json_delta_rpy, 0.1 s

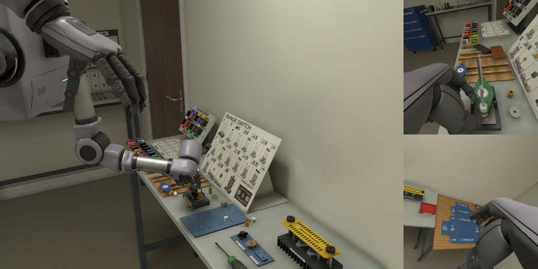R 325 -310 599, 0 0 -100, 100 0 0, 96, tips 15 -12 123, 26 105 124, 5 106 125, -16 106 122, -40 102 103. L 354 408 92, 31 27 -91, 77 -63 8, 11, tips 15 -28 124, 22 -65 125, 5 -43 74, -11 -40 66, -27 -37 59. Base. Camera 554 -887 752, -12 94 -33, 99 11 -4

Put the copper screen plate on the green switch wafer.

{"left": {"position": {"x": -7.2, "y": 2.7, "z": 2.1}, "rotation": {"roll": -0.4, "pitch": 0.3, "yaw": -0.5}, "grip": 0.12}}
